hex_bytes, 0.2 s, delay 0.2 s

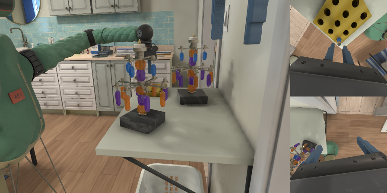R 145 19 368, 0 100 0, 9 0 -100, 110. L -2 246 1159, 0 100 0, -93 0 -38, 26. Base. Camera 345, -1 32 95, 100 4 0

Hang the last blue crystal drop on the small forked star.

80080080080080080000080980C858800800800C3C800800800
